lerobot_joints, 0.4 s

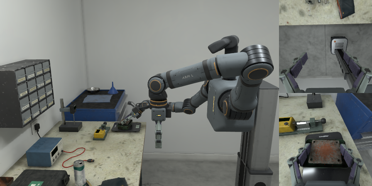R joints 22 40 61 48 -39 166, 664 -556 67, 77 -13 -62, -16 -99 0, 89. L joints 1 137 117 134 -71 19, 402 336 339, 0 0 -100, 0 -100 0, 106. Torso joints 793. Camera 407 1204 767, 7 -96 -26, -100 -7 -2
{"right_j1.pos": 22.3, "right_j2.pos": 40.4, "right_j3.pos": 61.5, "right_j4.pos": 47.8, "right_j5.pos": -38.9, "right_j6.pos": 166.0, "right_grip.pos": 84, "left_j1.pos": 0.7, "left_j2.pos": 137.1, "left_j3.pos": 117.2, "left_j4.pos": 133.9, "left_j5.pos": -71.1, "left_j6.pos": 19.2, "left_grip.pos": 100, "t1.pos": 792.5}

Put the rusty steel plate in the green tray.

{"right_j1.pos": 22.1, "right_j2.pos": 39.8, "right_j3.pos": 59.9, "right_j4.pos": 49.6, "right_j5.pos": -37.2, "right_j6.pos": 163.3, "right_grip.pos": 75, "left_j1.pos": 0.8, "left_j2.pos": 136.7, "left_j3.pos": 117.3, "left_j4.pos": 133.6, "left_j5.pos": -71.2, "left_j6.pos": 19.3, "left_grip.pos": 100, "t1.pos": 792.7}
